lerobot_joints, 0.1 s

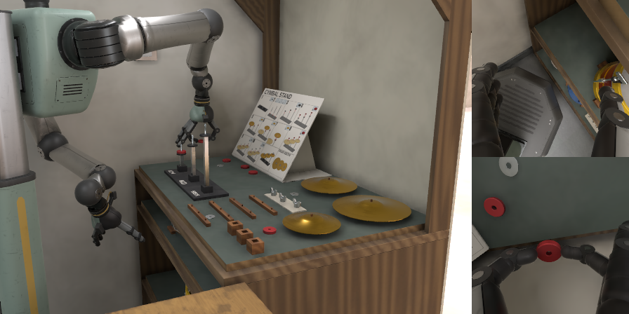R joints 101 14 -122 77 -56 17 11, 624 -78 893, 6 10 -99, -81 58 1, 27, tips 0 -25 129, 23 91 139, 0 20 131, -23 88 140. L joints 16 -4 -96 82 -68 -106 -85, 208 -81 650, 53 15 -83, 37 -93 6, 126, tips 0 76 145, 23 -74 147, 0 -74 147, -23 -74 147. Torso joints 743. Base. Camera -664 -1207 1254, 78 58 -24, 60 -80 -1
{"right_j1.pos": 101.5, "right_j2.pos": 14.2, "right_j3.pos": -122.1, "right_j4.pos": 76.8, "right_j5.pos": -56.5, "right_j6.pos": 16.6, "right_j7.pos": 11.4, "right_grip.pos": 21, "right_thumb_x.pos": 0.0, "right_thumb_y.pos": -24.7, "right_thumb_z.pos": 128.9, "right_index_x.pos": 23.0, "right_index_y.pos": 91.0, "right_index_z.pos": 138.6, "right_middle_x.pos": 0.0, "right_middle_y.pos": 20.0, "right_middle_z.pos": 130.8, "right_ring_x.pos": -23.0, "right_ring_y.pos": 87.5, "right_ring_z.pos": 140.3, "left_j1.pos": 16.3, "left_j2.pos": -3.7, "left_j3.pos": -95.9, "left_j4.pos": 81.8, "left_j5.pos": -67.7, "left_j6.pos": -106.2, "left_j7.pos": -84.5, "left_grip.pos": 100, "left_thumb_x.pos": 0.0, "left_thumb_y.pos": 75.7, "left_thumb_z.pos": 144.9, "left_index_x.pos": 23.0, "left_index_y.pos": -74.0, "left_index_z.pos": 146.6, "left_middle_x.pos": 0.0, "left_middle_y.pos": -74.0, "left_middle_z.pos": 146.6, "left_ring_x.pos": -23.0, "left_ring_y.pos": -74.0, "left_ring_z.pos": 146.6, "t1.pos": 743.0, "forward.pos": 0.0, "left.pos": 0.0, "turn_left.pos": 0.0}

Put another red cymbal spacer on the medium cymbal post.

{"right_j1.pos": 105.9, "right_j2.pos": 16.9, "right_j3.pos": -118.6, "right_j4.pos": 84.2, "right_j5.pos": -60.5, "right_j6.pos": 16.2, "right_j7.pos": 16.3, "right_grip.pos": 9, "right_thumb_x.pos": 0.0, "right_thumb_y.pos": -22.5, "right_thumb_z.pos": 127.9, "right_index_x.pos": 23.0, "right_index_y.pos": 95.5, "right_index_z.pos": 135.3, "right_middle_x.pos": 0.0, "right_middle_y.pos": 16.2, "right_middle_z.pos": 129.5, "right_ring_x.pos": -23.0, "right_ring_y.pos": 89.1, "right_ring_z.pos": 139.2, "left_j1.pos": 16.3, "left_j2.pos": -3.7, "left_j3.pos": -95.9, "left_j4.pos": 81.8, "left_j5.pos": -67.7, "left_j6.pos": -106.2, "left_j7.pos": -84.5, "left_grip.pos": 100, "left_thumb_x.pos": 0.0, "left_thumb_y.pos": 75.7, "left_thumb_z.pos": 144.9, "left_index_x.pos": 23.0, "left_index_y.pos": -74.0, "left_index_z.pos": 146.6, "left_middle_x.pos": 0.0, "left_middle_y.pos": -74.0, "left_middle_z.pos": 146.6, "left_ring_x.pos": -23.0, "left_ring_y.pos": -74.0, "left_ring_z.pos": 146.6, "t1.pos": 743.0, "forward.pos": -0.1, "left.pos": 0.0, "turn_left.pos": 0.0}
